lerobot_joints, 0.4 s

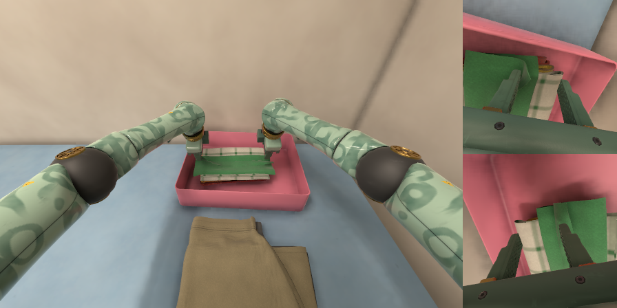R joints 86 8 -81 40 85 -78 -34, 721 -131 108, 40 -1 -92, -92 -2 -40, 51. L joints 86 5 -82 35 85 -76 -33, 724 119 99, 40 1 -92, 92 2 40, 51. Torso joints 309. Base. Head 0 40. Camera 163 0 555, 77 0 -64, 0 -100 0
{"right_j1.pos": 86.2, "right_j2.pos": 8.1, "right_j3.pos": -80.7, "right_j4.pos": 40.5, "right_j5.pos": 84.9, "right_j6.pos": -78.4, "right_j7.pos": -33.8, "right_grip.pos": 46, "left_j1.pos": 86.1, "left_j2.pos": 4.5, "left_j3.pos": -81.8, "left_j4.pos": 35.0, "left_j5.pos": 85.1, "left_j6.pos": -75.8, "left_j7.pos": -33.4, "left_grip.pos": 46, "t1.pos": 309.3, "forward.pos": 0.0, "left.pos": 0.0, "turn_left.pos": 0.0, "pan.pos": -0.1, "tilt.pos": 40.0}

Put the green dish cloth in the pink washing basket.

{"right_j1.pos": 87.1, "right_j2.pos": 10.9, "right_j3.pos": -80.8, "right_j4.pos": 47.1, "right_j5.pos": 85.5, "right_j6.pos": -82.1, "right_j7.pos": -29.2, "right_grip.pos": 39, "left_j1.pos": 86.0, "left_j2.pos": 3.1, "left_j3.pos": -82.1, "left_j4.pos": 32.9, "left_j5.pos": 83.6, "left_j6.pos": -73.5, "left_j7.pos": -34.8, "left_grip.pos": 38, "t1.pos": 309.4, "forward.pos": 0.1, "left.pos": 0.0, "turn_left.pos": 0.0, "pan.pos": -0.1, "tilt.pos": 40.0}
